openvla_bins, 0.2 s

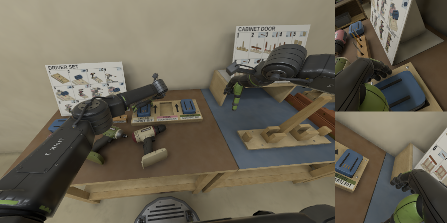R 267 -52 487, -1 71 71, 8 -71 70, 92, tips 15 -7 125, 21 100 126, 4 101 126, -13 101 121, -27 98 105. L -149 -34 714, -3 44 90, 100 -5 6, 89, tips 15 5 124, 21 -98 125, 4 -99 126, -12 -99 121, -28 -99 105. Base. Camera 540, 0 -70 -71

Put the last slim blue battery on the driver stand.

128 128 128 128 128 128 245 128 128 128 128 128 128 128 128 128 128 128 128 128 128 128 129 112 112 128 128 128 235 128 128 128 128 128 128 128 128 128 128 128 128 128 128 128 128 128 128
